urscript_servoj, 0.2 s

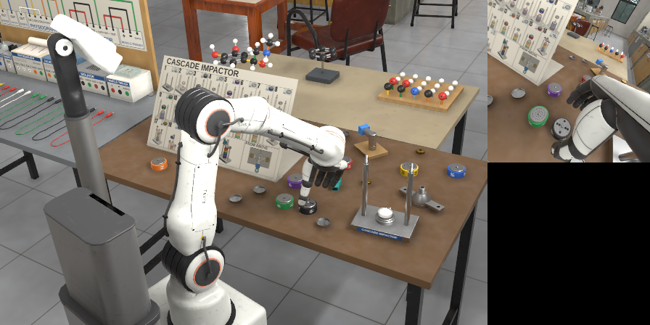R joints 9 6 121 42 46 -76, 571 72 72, -11 27 -96, 92 38 0, 99, tips 22 7 177, 30 127 178, 6 128 178, -18 127 173, -39 122 155. Torso joints 374. Base. Camera -578 -875 1083, 59 62 -52, 69 -72 -7
servoj([0.1568, 0.1074, 2.1080, 0.7304, 0.7980, -1.3348])
rq_move(71)
set_thumb([0.022, 0.007, 0.177])
set_index([0.030, 0.127, 0.178])
set_middle([0.006, 0.128, 0.178])
set_ring([-0.018, 0.127, 0.173])
set_little([-0.039, 0.122, 0.155])
set_torso([0.374])
set_base([0.000, 0.000, 0.0000])

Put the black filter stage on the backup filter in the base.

servoj([0.1083, 0.0750, 2.1097, 0.6457, 0.7453, -1.3320])
rq_move(107)
set_thumb([0.022, 0.018, 0.177])
set_index([0.030, 0.116, 0.178])
set_middle([0.006, 0.116, 0.178])
set_ring([-0.018, 0.115, 0.173])
set_little([-0.039, 0.114, 0.155])
